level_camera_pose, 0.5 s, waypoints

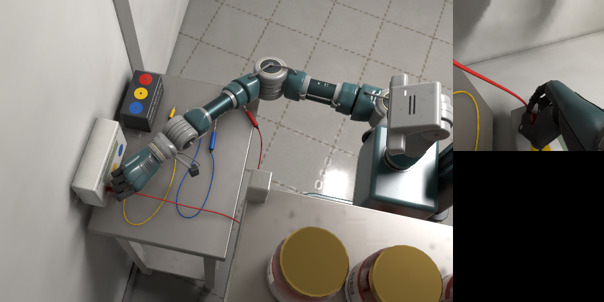R -247 1114 384, -79 57 -24, -17 -57 -80, 1, tips 21 35 107, 19 58 106, 7 45 63, -10 43 56, -22 42 51. Base. Camera 1211, 3 91 41, 100 -3 0
R438779346421557476483443420001t500500500i500500500m500500500r500500500l500500500 B500500500

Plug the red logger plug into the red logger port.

R440778346421557477483443420004t500497500i499502500m500500501r499500501 B500500499
